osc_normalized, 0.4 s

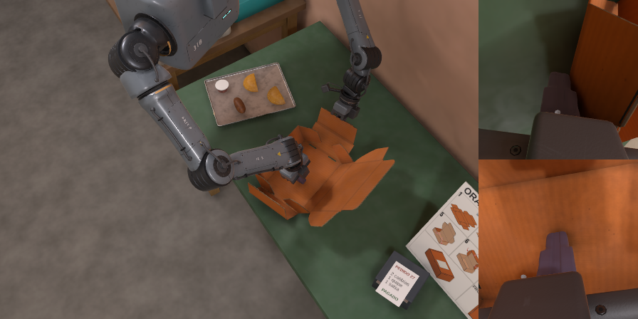R 386 -2 17, 15 19 -97, -8 -97 -21, 0. L 395 218 47, -4 -41 -91, -10 -91 41, 0. Base. Camera 823 -812 1618, -35 40 -85, 82 57 -7

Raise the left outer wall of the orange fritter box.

[0.000, 0.000, 0.000, 0.000, 0.000, 0.000, 0.95, -0.016, -0.126, 0.108, -0.405, 0.045, -0.004, 1.00, 0.000, 0.000, 0.000]
